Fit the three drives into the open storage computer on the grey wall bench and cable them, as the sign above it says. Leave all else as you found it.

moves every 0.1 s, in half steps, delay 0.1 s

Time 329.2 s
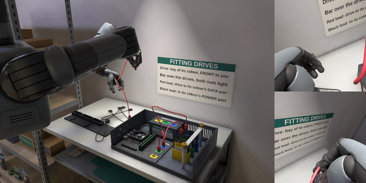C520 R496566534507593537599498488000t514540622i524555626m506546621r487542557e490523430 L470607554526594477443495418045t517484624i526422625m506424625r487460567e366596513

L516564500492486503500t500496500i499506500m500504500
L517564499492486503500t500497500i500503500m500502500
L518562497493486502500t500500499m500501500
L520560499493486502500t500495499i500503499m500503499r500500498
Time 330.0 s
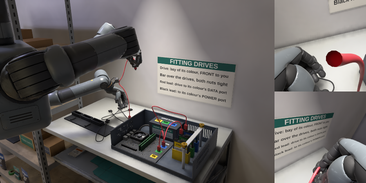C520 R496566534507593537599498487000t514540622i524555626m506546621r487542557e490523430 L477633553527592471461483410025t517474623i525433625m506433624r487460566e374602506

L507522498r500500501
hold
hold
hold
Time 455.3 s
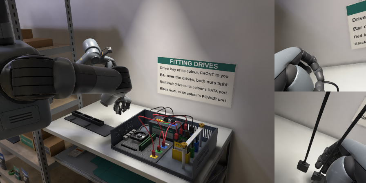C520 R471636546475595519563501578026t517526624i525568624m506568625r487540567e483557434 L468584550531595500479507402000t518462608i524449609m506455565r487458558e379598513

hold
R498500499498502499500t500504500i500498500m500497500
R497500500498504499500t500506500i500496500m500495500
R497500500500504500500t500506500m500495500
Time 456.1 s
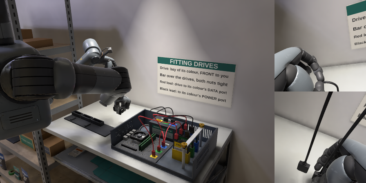C520 R471636546475595520565501576010t517534624i525562624m506560625r487540567e482557434 L468584549531595500479507402000t518462608i524449609m506455565r487458558e379598513

Rt500506500i500496500m500495500
Rt500501499i500496500m500499499
Rt501511496i500496498m500495497
Rt504530486i499488495m500487493r500500497
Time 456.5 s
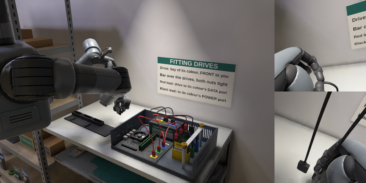C520 R471636546475595520565501576006t517536624i525559625m506558625r487540567e482557434 L468584550531595500479507402000t518462608i524449609m506455565r487458558e379598513

Rt507544473i498480490m500479488
Rt508546470i498477489m500477486r500500497
Ri498476488r500500497
Rm500476486r500500497
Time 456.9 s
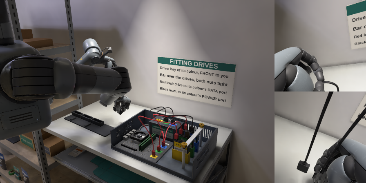C520 R471636546475595520565501576001t516540623i525559624m506557624r487540564e482557434 L468584550531595500479507402000t518462608i524449609m506455565r487458558e379598513

Rr500500497
Rm500476485r500500497
R512490495 L500500500500504500500
R537472485501502498500t509543471r500501497 L500498500500514500500
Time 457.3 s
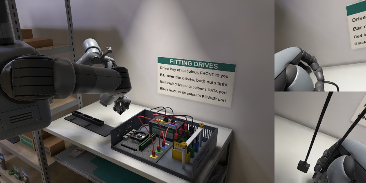C520 R471636546475595520565501576001t516540623i525559624m506557624r487540560e482557434 L468584549531595500479507403000t518462608i524449609m506455565r487458558e379598513

R562456474e549462471 L500498500500522500500
R576446468501504498500e554452465 L501500498500528500500
R580440466500504497500r500501499e551450459 L502498501500532497500
R578438465500504497500e548452454 L502498501498532499500
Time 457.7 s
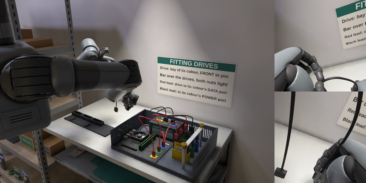C520 R485626540478595521567499574001t516540623i525559624m506558624r487541557e491550428 L468584549531595495462507408000t518462608i524449609m506455565r487458558e376597513

R570430468503504497500e542450457 L500500500500530500500
R558420473503504497500e534444461 L500500500500530500500
R538406483503504497500e522438471 L499498502500526500500e493498502
R515398492501506496500e513438479 L499500502500520500500
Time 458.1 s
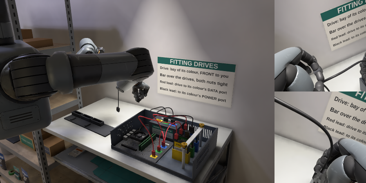C520 R499610534481595524569496572001t516540623i525559624m506558624r487542557e500539419 L468584549529595487442507419000t518462608i524449609m506455565r487458558e373597514

R497394500501506496500e502436491 L500500500501514498500
R489394504501504496500
R486394504503504497500
R487396502503506497500
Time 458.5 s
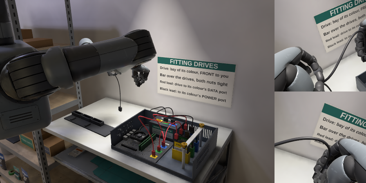C520 R499587534485595526572493570001t516540623i525559624m506558624r487542557e502526416 L468584550528595486436508424000t518462608i524449609m506455565r487458558e372596514

R487406502e489448498
R489424504500504497500e487454500
R492448503e490472502
R496476502e496488499
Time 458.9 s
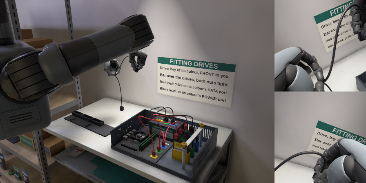C520 R497569535487595527574491567001t516540623i525559624m506558624r487542557e500515415 L468584549528595486436508424000t518462608i524449609m506455565r487458558e372597514

L500500500
hold
hold
hold
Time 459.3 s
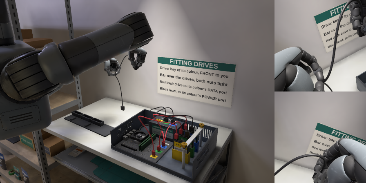C520 R497567535488595527574491567001t516540623i525559624m506558624r487542557e499514415 L468584550528595486436507424000t518462608i524449609m506455565r487458558e372597514

hold
Lt500496498i500504498
Lt500501504i500496507m500502506
Rt510543472r500501500 Lt499518514i502476516m500498530r500501502
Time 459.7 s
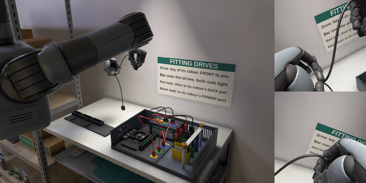C520 R496567535488595527574491567001t516540623i525559624m506558624r487542557e499514415 L468584550528595486436508424000t517462608i524449610m506456566r487458558e372597514

Lt499539516i503459516m500476552r500501505
Lt500544510i504454507m500441551r500501505
Lt501534501m500439530r500501506
Lr500501505
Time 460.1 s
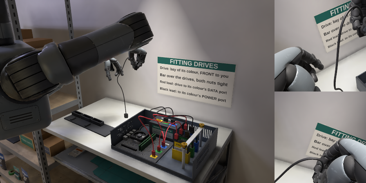C520 R496567535488595527574491567001t517540623i525559624m506557624r486543557e499514415 L468584550528595486436508424072t517501624i528404626m506421623r487459562e372597514

Lt500508498i501494498m500484499
hold
hold
L497522503499500502500t500499500i500501500m500502500
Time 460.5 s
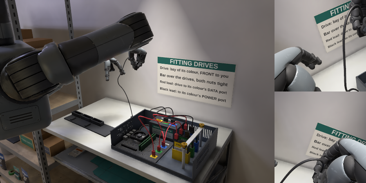C520 R496567535488595527574491567001t517540623i525559624m506557624r486543557e499514415 L468584550528595486436508424096t517513622i529396624m506393624r487460567e372597514

L495546509t500493502i499507501m500508500
L495560512499500502500t500489501i499511500m500512500
L496560510499498502500t500485501i499509499m500512500
L498564509499498502500t500487500m500512500e479508482
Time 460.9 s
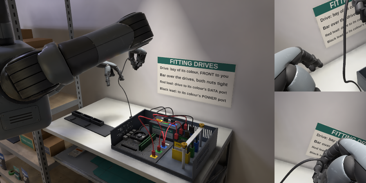C520 R496567535488595527574491567001t517540623i525559624m506557624r486543557e499514415 L468593551527595485436506424084t517505623i528406626m506403624r487460567e369598512

L499568507t500487500i499506499m500512500
L503570505497500500500t500488500i499510500m500512500
L507570504497498500500t500488500i499513500m500512500
L510570501499498502500t500489500i499512500m500512500
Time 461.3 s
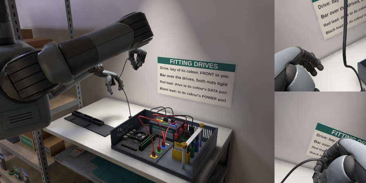C520 R496567535488595527574491567001t517540623i525559624m506557624r486543557e499514415 L468608553527595483436504423056t517489624i527416625m506417624r487460567e365601507

L511568499499498502500t500490500i499512500m500512500
Rt509542472i498475487 L513568498t500491500i499510500m500505500
L515568497499498502500t500497500i500505500m500505500
L518568494t500498500i500503500m500503500
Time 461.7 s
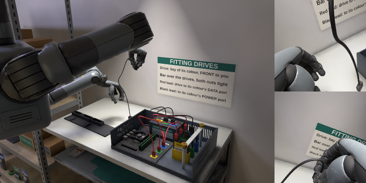C520 R496567535488595527574491567001t517540623i525559624m506557624r486543557e499514415 L470623553526595482437503422031t517477624i526430625m506429625r487460567e365603503

L518562494499500502500t500501500m500501500
L517558493499500502500t500496499i500503499m500502499r500500499
L515550495499498502500t500499500i500501500m500501500r500500501
L514544496t500498500i500501500r500500499
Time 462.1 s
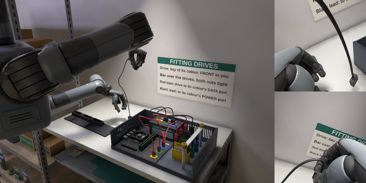C520 R496567535488595527574491567001t517540623i525559624m506557624r486543557e499514415 L474636551524595481438501422027t517476623i525433624m506431624r487460566e368605500

L511534496t500495500i500502500m500502500r500500498
L505520497t500499500i500499500m500500501r500500501
Li500499500m500499500r500500501
L500500500m500499500
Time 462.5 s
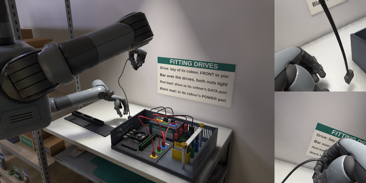C520 R496567535488595527574491567001t517540623i525559624m506557624r486543557e499514415 L476643551524595481438500422024t517473623i525433624m506433625r487460566e370606499

hold
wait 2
L504500493498486499500
L507500482498474499500
L510502477498468499500
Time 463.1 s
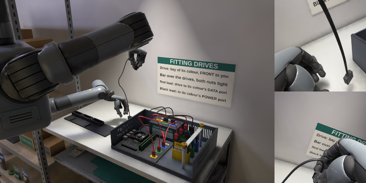C520 R496567535488595527574491567001t517540623i525559624m506557624r486543557e499514415 L476643550525595482441500419026t517474623i525432625m506432625r487460567e371607497

L510502477498468499500
L510504477497466500500
L510504477497466500500e523510467
Rt509542473m500475484 L515502476498468499500e521504481
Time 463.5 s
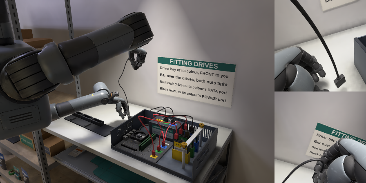C520 R496567535488595527574491567001t517540623i525559624m506557624r486543557e499514415 L479643546530595487462499407026t517474623i525432625m506432625r487460567e375610488

L522502477498472499500e520500496
L531500482498482499500e522494517
L536498489500492500500e522492530
L524500497e514494523
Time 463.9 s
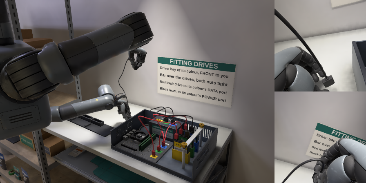C520 R496567535488595527574491567001t517540623i525559624m506557624r486543557e499514415 L483643541533594492481498402026t517474623i525432625m506432625r487460567e380610487

L508500499
hold
hold
hold
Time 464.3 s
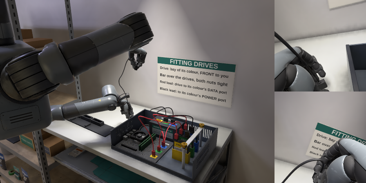C520 R496567535488595527574491567001t517540623i525559624m506557624r486543557e499514415 L487643540533594492482498402026t517474623i525432625m506432625r487460567e382610490

L499498502500498503500t500498500i500502500m500503500
L497498503502494504500t500496500i500504500m500505500
L497498503i500504500m500505500
Lt500496500i500505500m500505500
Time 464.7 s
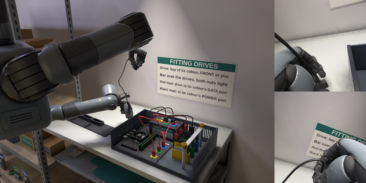C520 R496567535488595527574491567001t517540623i525559624m506557624r486543557e499514415 L486643541531595493484498401022t517473623i525434625m506434625r487460567e382609489

Lt500497500i500505500m500505500
Lt499497500i500505500m500505500
Lt499497500i500505500m500505500
Lt500496500i500505500m500505500
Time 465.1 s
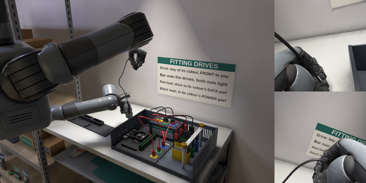C520 R496567535488595527574491567001t517540623i525559624m506557624r486543557e499514415 L486643541531595494485498401012t517468623i525440625m506440625r487460567e382609489

Lt500496500i500505500m500505500
Lt500498500i499505500m500505500
Lt501491497i500505498m500504497
Rt508542474i498474487 Lt504472488i499513494m500512493r500500497
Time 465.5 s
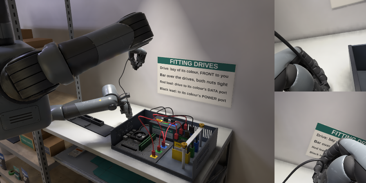C520 R496567535488595527574491567001t517540623i525559624m506557624r486543557e499514415 L486643541531595494485498401006t517467624i524444625m506445625r487460567e382609489

Lt507457475i498521489m500519487
Lt508455471i498524487m500522486r500500497
Lt508455472i498525487m500523486r500500497
Lm500523485r500500497
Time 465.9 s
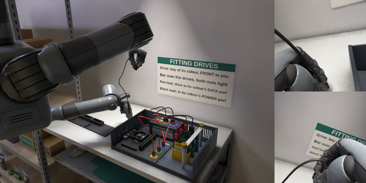C520 R496567535488595527574491567001t517540623i525559624m506557624r486543557e499514415 L486643541531595494485498401002t517463622i524445625m506446624r487460564e382609489

R514504493 L500490500502504501500i498526486r500500497
R540512484501496498500 L497472500504508501500r500500497
R569522475503494500500 L494452500507514498500
R591530465502492501500e527518460 L494438498508520497500r500499497
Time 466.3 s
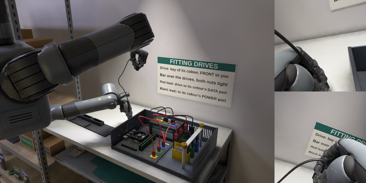C520 R500568534488595527573490568001t517540623i525559624m506557624r486543557e501515413 L486640541531595494482500402002t516463622i524445625m506446624r487460560e382609490

R602534461500492500500e524518457 L497432495510524495500
R603532460501492498500e523522459 L498434493510524495500
R603532460501490498500e519520463 L502438489508522497500t508457473r500499499
R606530457501490498500e516520466 L509442484508520497500
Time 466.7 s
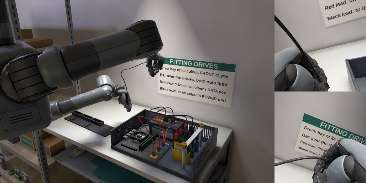C520 R521575526486595527569489572001t517540623i525559624m506557624r486543557e506519404 L485627540533594496467507406002t516463622i524445625m506446624r487459557e377608494

R606530454501490498500e512518471 L518450476508520497500
R606530451501490498500 L529456467508518497500
R601528447501490498500 L537462460507516498500
R595528442501488498500 L542470457505514497500
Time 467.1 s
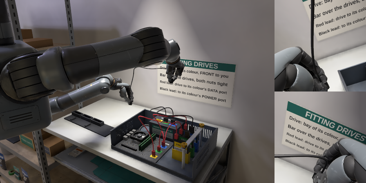C520 R543582516485595527563488577001t517540623i525559624m506557624r486543557e509524398 L489615535535594497454514413001t516463622i524445625m506446624r487458557e378607497

R585528436503488497500 L548478454505514497500
R567528428501490496500 L551482454504512498500e534494506
R545532417500490497500 L552486458504510498500
R522534408500490500500e509514428 L550492464504510498500
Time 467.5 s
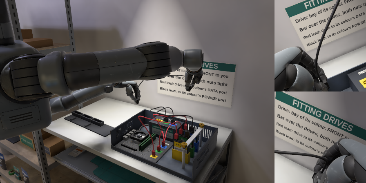C520 R561588502484595527557486581001t517540623i525559624m506557624r486543557e511532392 L498610526536593497445518418001t516463622i524445625m506446624r487458557e385606498

R495540398500490500500e506506410 L546496471503508497500
R472542389501492498500e499498391 L544500480501506498500
R452546387501494498500e490490389 L540506487501506498500
R441550394500494500500e481488396 L539512491
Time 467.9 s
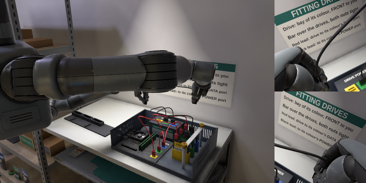C520 R561597480483595527551485585001t517540623i525559624m506557624r486543557e512533372 L509609519537593497441521422001t516463622i524445625m506446624r487458557e393605498

R438552407499494502500e476492411 L535520496501502498500
R442554423e480496435 L532526496501502498500
R454556447499498502500 L531534495
R470558471500498500500 L528540495
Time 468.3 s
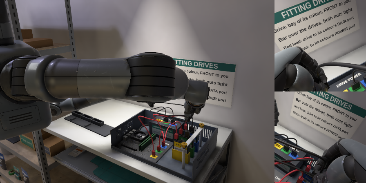C520 R549607459483595527548484586001t517540623i525559624m506557624r486543557e507531353 L517613518537593497439522424001t516463622i524445625m506446624r487458557e398603497

R484554491 L525542493
R495550503 L523542491e511496499
R501538511 L518536492e506492511
R502530510 L511526496e504492514
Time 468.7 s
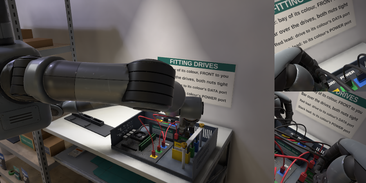C520 R545619456483595527547484587001t517540623i525559624m506557624r486543557e507535352 L523622516537593497439522424001t516463622i524445625m506446624r487458557e401603496

R501516508 L505514497e502496510
L503506497
R500500500
hold
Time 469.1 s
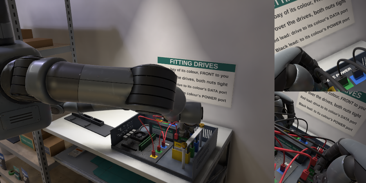C520 R545623458483595526547484587001t517540623i525559624m506557624r486543557e508537354 L524626515537593497439522424001t516463622i524445625m506446624r487458557e402602498

hold
R500504500495504506500 L502502501495500506500
R501510498491510511500 L505506504488502511500
R503512500491512511500 L506510505487502512500
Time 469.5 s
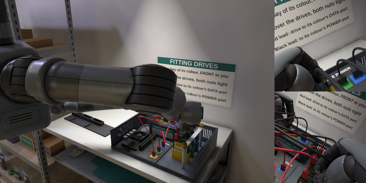C520 R545624458481595525550488586001t517540623i525559624m506557624r486543557e508537355 L525626515535594494438518424001t516463622i524445625m506446624r487458557e403601498

R503512500491512511500 L506510505488500511500
R500510500 L504510501
R498510499 L500512500497500503500
R498514499 L497514500
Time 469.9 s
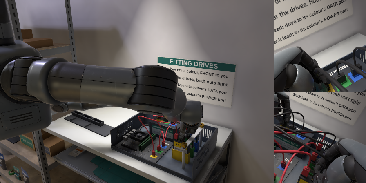C520 R545626457476595521556495583001t517540623i525559624m506557624r486543557e509538357 L526629515529595488437509423001t516463622i524445625m506446624r487458557e406599498

R497518497 L496516499
R498522496499494502500t508541475i498474486 L497520497500494500500e497502500
R498526496499490502500e504498517 L497522497502490501500e497500503
R498530496497502500500 L497526500500502503500
